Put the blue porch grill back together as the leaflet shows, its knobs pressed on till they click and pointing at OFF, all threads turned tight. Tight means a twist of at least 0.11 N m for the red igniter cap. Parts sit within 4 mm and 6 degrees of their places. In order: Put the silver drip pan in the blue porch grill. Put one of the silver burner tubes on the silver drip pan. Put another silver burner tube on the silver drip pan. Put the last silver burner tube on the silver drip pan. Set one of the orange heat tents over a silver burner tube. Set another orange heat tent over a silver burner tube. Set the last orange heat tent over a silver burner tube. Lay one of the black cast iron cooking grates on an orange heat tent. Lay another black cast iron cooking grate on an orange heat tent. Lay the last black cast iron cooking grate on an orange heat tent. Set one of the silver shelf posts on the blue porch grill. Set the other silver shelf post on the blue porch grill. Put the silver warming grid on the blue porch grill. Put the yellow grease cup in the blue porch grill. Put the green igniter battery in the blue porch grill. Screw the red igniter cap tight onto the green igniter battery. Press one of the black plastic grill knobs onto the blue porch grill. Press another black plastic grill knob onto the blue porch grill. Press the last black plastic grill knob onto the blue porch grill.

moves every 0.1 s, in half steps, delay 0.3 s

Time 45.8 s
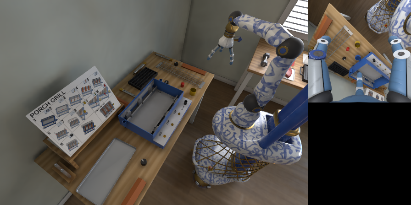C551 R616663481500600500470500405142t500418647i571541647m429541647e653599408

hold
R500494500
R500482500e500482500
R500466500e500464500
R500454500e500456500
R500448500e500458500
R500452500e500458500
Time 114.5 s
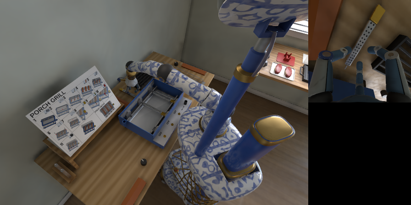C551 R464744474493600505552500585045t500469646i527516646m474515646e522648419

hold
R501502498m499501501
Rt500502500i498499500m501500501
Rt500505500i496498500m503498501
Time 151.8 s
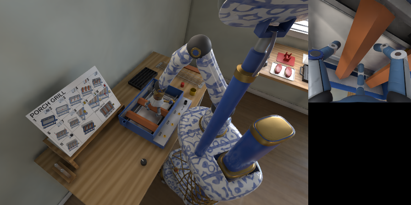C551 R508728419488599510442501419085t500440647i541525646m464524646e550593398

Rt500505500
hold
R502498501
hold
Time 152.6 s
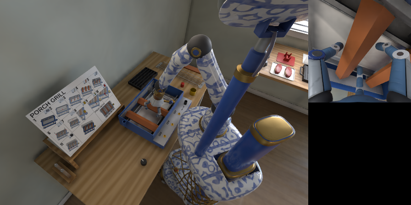C551 R508728419488599510442501419088t500448647i544526646m456526646e550593398

R507438505500502500500
R538432524500514500500t500498500
R571442547498526499500
R594460561498534499500
R605474565498538499500
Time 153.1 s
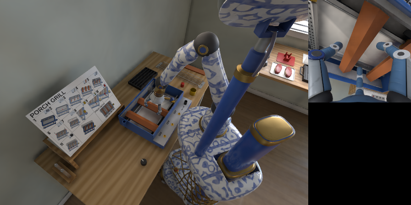C551 R512717421488599511438501421093t500445647i547527646m453527646e560588396

R606480568498540499500
R604482567499538497500
R591486557499534497500
R575488549501528498500
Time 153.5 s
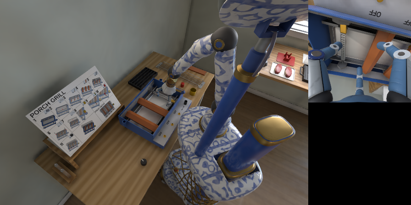C551 R530711433490599512422500437093t500445647i547528646m453527646e572584395

R559492540501522498500
R555496536501520498500
R569504544501526498500
R587514556501534498500
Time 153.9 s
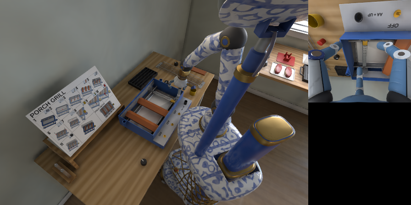C551 R550708446494599513409500459093t500445647i547528646m453527646e580582395

R597530564503536499500e499516549
R598548562503536499500
R592560560503534499500
R589566557503532499500
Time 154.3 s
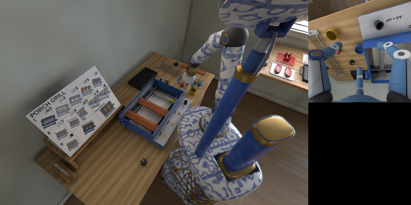C551 R568711458497599515402500481093t500445647i547528646m453527646e582584402

R575558549503528499500
R556544536503520499500
R529524519503512499500
R508508506
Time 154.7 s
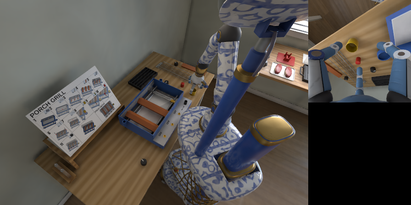C551 R586724470501599515400500505093t500445647i547528646m453527646e586592420

hold
R500500500
B501499500
B504495502
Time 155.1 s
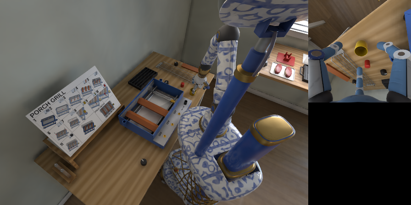C551 R590727473502599516401501510093t500445647i547528646m453527646e587594423

B511486505
B520475509
B528466512
R501502503 B533460514
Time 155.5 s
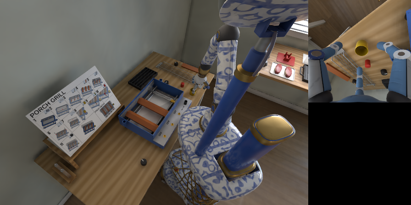C551 R591727475502599517400501509093t500445647i547528646m453527646e588594426

B537455516
B540451517
B540451517
B538453517
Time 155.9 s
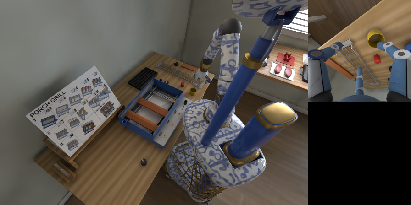C551 R598727493502599517400501505093t500445647i547528646m453527646e597594444

B535457516
B530463513
B524470510
B516480507
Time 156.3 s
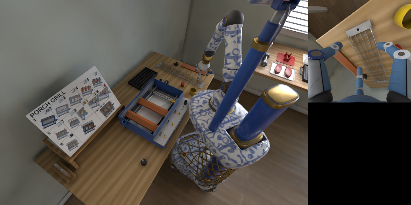C551 R605728516501599516400501500093t500445647i547528646m453527646e607594466

B508490504
B505496502
B511495503
B521490505
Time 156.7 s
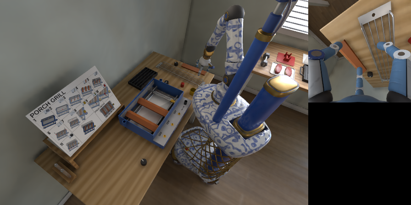C551 R608728526500599516400501498093t500445647i547528646m453527646e611594477

B529485508
B535482510
B538481510
B537482510
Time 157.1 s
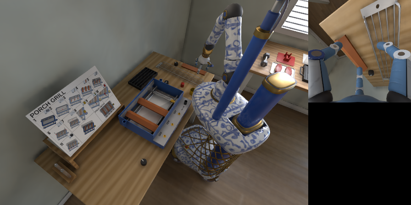C551 R607727534500599517400501496093t500445647i547528646m453527646e610594485

B532484509
B525487507
B517491504
hold
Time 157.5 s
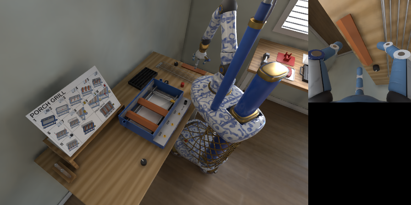C551 R604728551500599516400501493093t500445647i547528646m453527646e608594502

hold
hold
hold
hold
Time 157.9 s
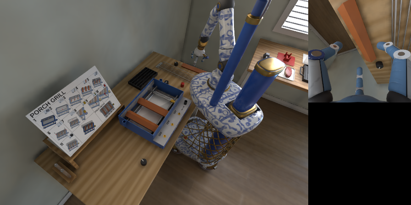C551 R603728556499599516400501493093t500445647i547528646m453527646e608594507

hold
hold
R499506497496484498500
R495514496494464498500
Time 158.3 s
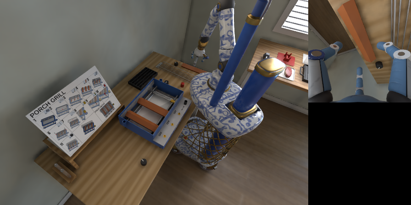C551 R603727556499599517400501493093t500445647i547528646m453527646e608594507

R494522493491440496500
R493528491488424493500
R491532490486416492500
R489530489486418492500
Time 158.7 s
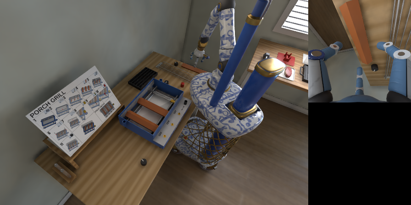C551 R602730555498599512405502467093t500445647i547528646m453527646e611596510

R492522492489438495500
R496516494493458497500
R499510497496476498500
R498504499500490500500
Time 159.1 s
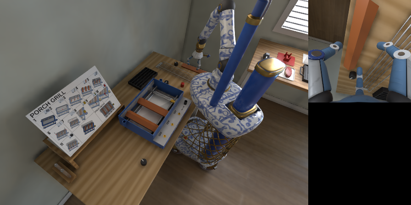C551 R600736552499600502435501424093t500445647i547528646m453527646e614600516

R498500499500496500500
hold
hold
hold
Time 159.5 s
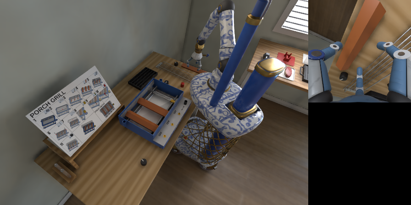C551 R600738552500600500448500415093t500445647i547528646m453527646e615602518

hold
R500512504
R498526510
R499534508
R499534502
R500534500
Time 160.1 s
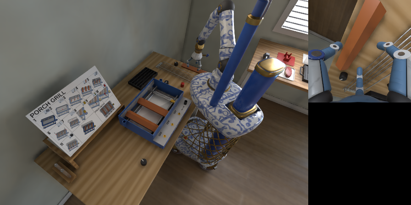C551 R600739552500600500448500415093t500445647i547528646m453527646e614603519

R500534500
R500526500
R500514500
R501508498m499500501
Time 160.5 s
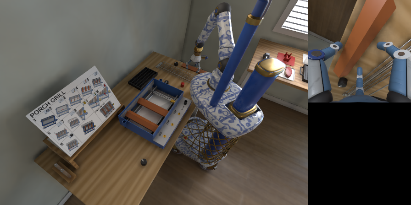C551 R599746553500600500448500415093t500445647i547528646m453527646e613609524

Rt500503500i497498501m503498501
Rt500505500i495497501m505497501
hold
Rt500505500
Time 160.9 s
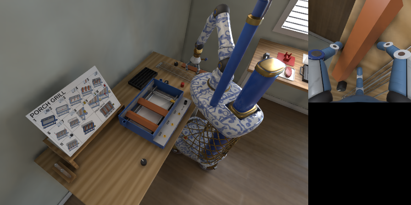C551 R599749553499600500448500415093t500445647i547527646m453527646e612611526

Rt500505500
Rt500499500
Rt500501500i497499500m503498500
Rt500506500i491495500m509495500
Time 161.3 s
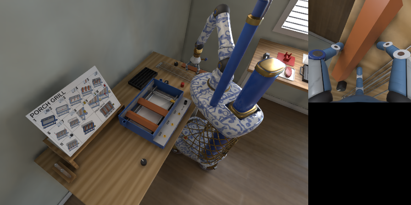C551 R599749553499600500448499415089t500450647i547527646m453527646e613611526

Rt500511499i485492499m515492499
Rt500513498i483490498m517490498
Rt500513498i484491498m516491498
Rt500514498i488492498m513491498
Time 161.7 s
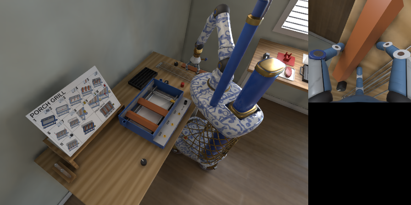C551 R599749553500600500448500415080t500454647i543525646m458524646e612611526

Rt500514498i491492499
Ri493492499m508491499
Rt500514498i494491499m506491499
R501506498
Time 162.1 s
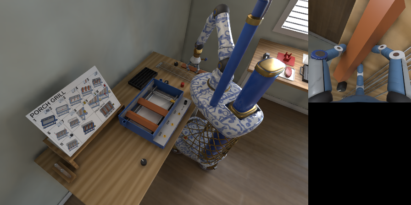C551 R599749553500600500448500415065t500456646i533521645m467521645e612611525

R501498498
R501490498i495490499m505489499
R501482498
R500476500i496489498
R500474500
R500474500
R500480500i497490498m503489498
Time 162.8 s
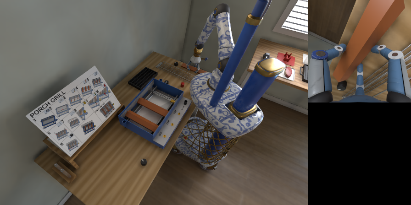C551 R600747553500600500448500415065t500456647i532521646m467520646e613609524

R500488500
hold
Ri498490498m503489498
hold
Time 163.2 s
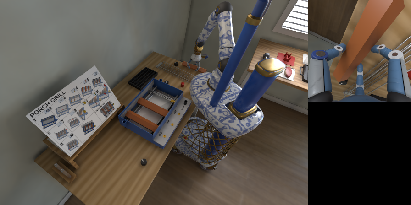C551 R599743553500600500448500415065t500455647i533520646m467520646e614606521

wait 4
R500500500
hold
hold
hold
R480480490e484484482
R458462476e471470466
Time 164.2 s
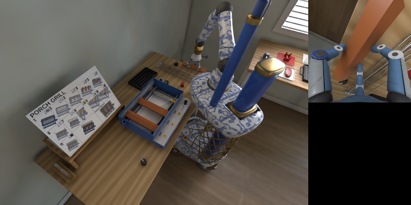C551 R599743553500600500448500415065t500455647i533520646m467520646e614606522

R435458464t500516497i491494498m510494497e460468460
R419462455
R412466451
R411466448i493491498m505491498
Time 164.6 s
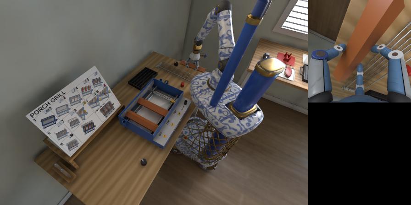C551 R591736548500600500448500415065t500455647i533520646m468520646e608601516

R415466443
R419466440499500502500
R424466443i496490498m504490498
R436470445
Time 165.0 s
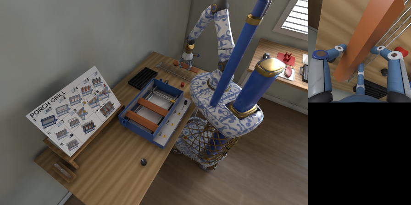C551 R572729537500600500448500415061t500456647i530521646m471521645e598596506

R450476453
R459480459
R452476448m503490499
R441468434
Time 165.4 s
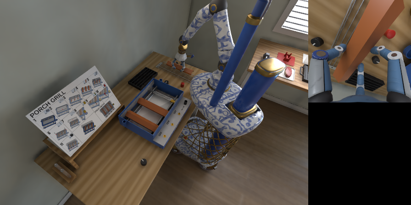C551 R558723525500600500448500415061t500456647i530521646m471521645e594592497

R437466422500502500500
R439466418i497489498m503489498
R442466415
R445464414e490490450
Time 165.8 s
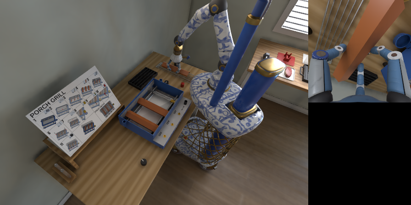C551 R547717511500600500447500415061t500456647i530521646m471521646e591590488

R450468412
R454470407
R457472404i498489498m502490498
R463476402
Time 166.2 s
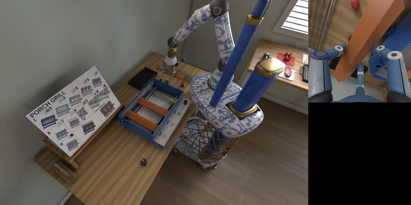C551 R535710492500600500447500415061t500456647i530521646m471520646e588587477

R468478400499500502500
R471480399m501490499
R472488400
R476500408
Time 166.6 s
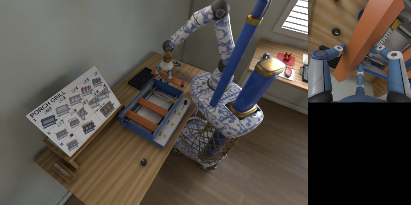C551 R527705474500600500447500415061t500456647i530520646m471520645e587587471

R485524442
R495542476i499490498m500489498
R499536497
R500520500
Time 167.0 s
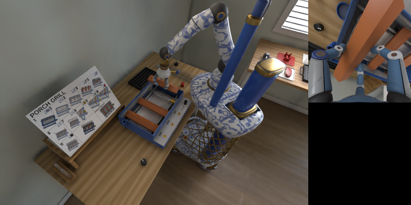C551 R522705452500600500447500415062t500456647i530520646m470520646e582588464

hold
hold
hold
hold
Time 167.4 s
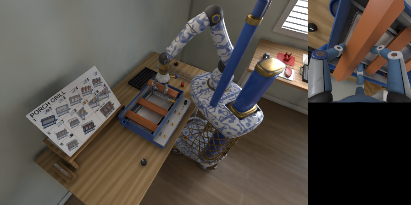C551 R522711452499600500447500415062t500455647i530520645m470520645e578590464

hold
R504512500500498500500
R507526499498496499500
R504534500
R502536501
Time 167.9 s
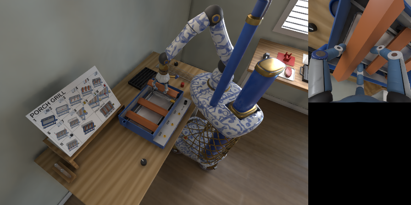C551 R522712452499600500447499415062t500455647i530520645m470520645e578591464

R502538501
R501538498
R500538500
R500536500
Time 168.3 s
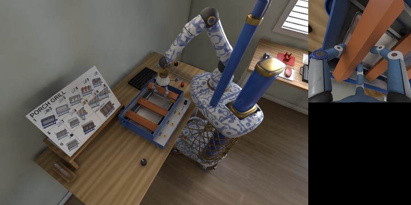C551 R523720452500600499448499414062t500455647i530520645m470519645e573594465

R502522501
hold
hold
hold
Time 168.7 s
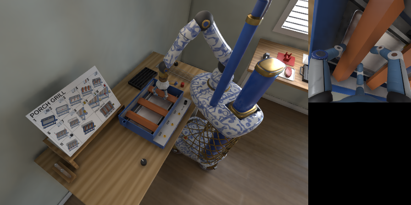C551 R523727451500600499448499414062t500455647i530520645m470519645e568597464

R500500500t500512498i500492499m501493499
Rt500504500i500497500m500498500
Rt500499500i501500500m499500500
Rt500499500i501501500m498500500
Rt500498500i502501500m498500500
Rt500498500i503501500m497501500
Rt500495499i508503500m492503500
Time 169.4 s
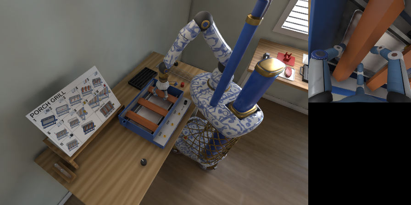C551 R523728451500600499448499414064t500453647i530521645m469521645e568598464

Rt500493500i514505501m485506501
R500498500t500496500i512504501
Rt500499500m493503501
Rt500501500m498500500
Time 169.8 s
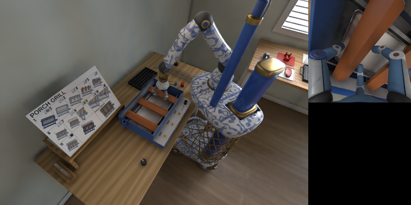C551 R523728451500600499448499414078t500448647i538524646m462524646e568598464

Ri501500500
hold
R501498498
R499498497
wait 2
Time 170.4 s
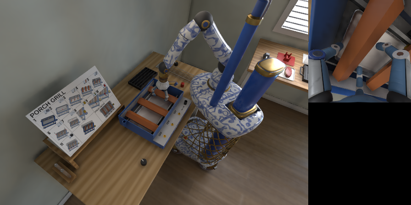C551 R523727451500600499448499414088t500447647i545526646m455526647e568598464

hold
R502470501t500494500i505503500m495503500
R499438502t500489500i510506500m490506500
R495412513500508500500t500485500i514507500m487508500
R483406530500520500500m490506500
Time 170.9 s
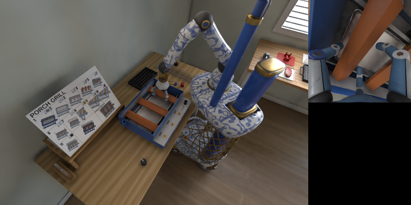C551 R523727451500600499448499414089t500447647i545526646m455526647e570596464

R465440563500542500500i506503500
R448482593501562498500
R438504608501572498500e460528523
R438508607500572500500e457532521
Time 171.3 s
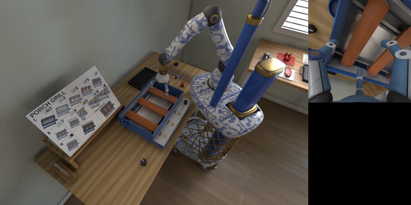C551 R520709456499600499439499420119t500432647i558533647m442534647e579590467

R448506593502562501500
R459506578502552501500
R468506560502542501500
R471508553502536501500
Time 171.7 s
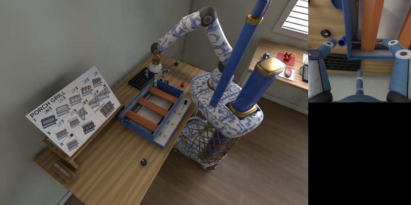C551 R507709478500600499408500461121t500432647i560534647m441534647e570597472

R463518563502542501500
R454534579501552503500
R451556586501556503500
R454572585502556501500
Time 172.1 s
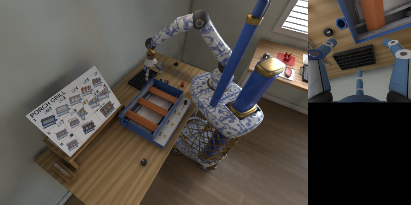C551 R500711491501600499400500492121t500432647i560534647m441534647e564604476

R456582579502554501500
R459584574501550503500
R467570558501540503500
R476552542501528503500
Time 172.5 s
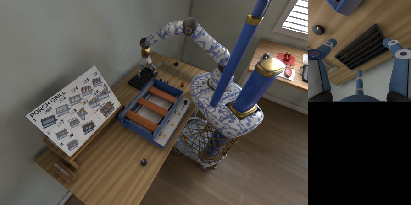C551 R490723509501600499406501533121t500431647i560534647m441534647e552622484

R486530524501516503500
R493514512501508503500
R498504504
R500500500502500501500
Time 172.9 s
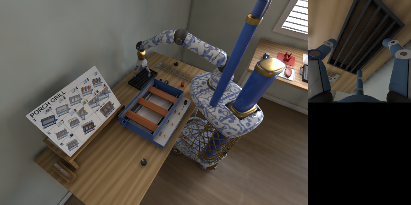C551 R483737520501600499418501557121t500431647i560534647m441534647e547637489

hold
hold
hold
R500514500
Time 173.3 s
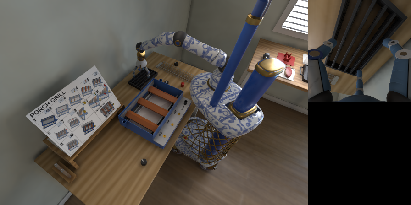C551 R482738521500600500419500559121t500431647i560534647m441534647e547637489

R500530500
R500536500
R500532500
R500518500500498500500
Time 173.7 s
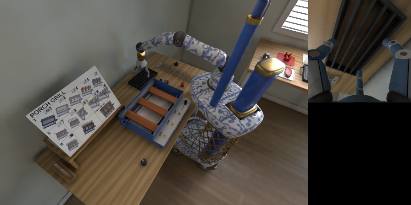C551 R482740521500600500419500559121t500431647i560534647m441534647e546639489

R500506500
R500500500500500500500
hold
hold
